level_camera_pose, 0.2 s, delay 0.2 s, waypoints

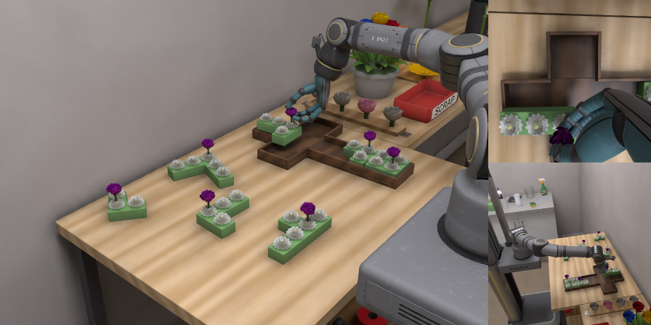R 110 552 1218, -85 52 -2, 52 86 2, 16, tips 13 24 104, 18 52 106, 4 54 105. Base. Camera 647, -1 49 87, 100 1 0
R528638554415552498552586502016t500500500i500500500m500500500 B500500500

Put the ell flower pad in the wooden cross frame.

R528639554415552498552586502001t501507498i499496499
